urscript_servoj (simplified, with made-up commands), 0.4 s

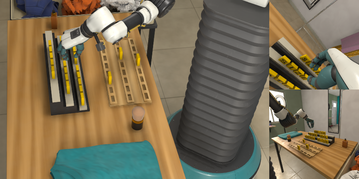R joints 23 23 77 -15 -80 38, 492 -511 184, -18 -20 -96, 67 -74 3, 21, tips 15 29 124, 24 65 125, 7 65 125, -10 40 65, -22 39 59. Torso joints 437. Base. Camera 1541 267 1322, -64 -30 -71, -48 87 6
servoj([0.3945, 0.4059, 1.3387, -0.2541, -1.3892, 0.6609])
rq_move(200)
set_thumb([0.015, 0.029, 0.124])
set_index([0.024, 0.065, 0.125])
set_middle([0.007, 0.065, 0.125])
set_ring([-0.010, 0.040, 0.065])
set_little([-0.022, 0.039, 0.059])
set_torso([0.437])
set_base([0.000, 0.000, 0.0000])

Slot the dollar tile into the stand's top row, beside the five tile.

servoj([0.3543, 0.3966, 1.4324, -0.2567, -1.4539, 0.6613])
rq_move(199)
set_ring([-0.010, 0.040, 0.066])
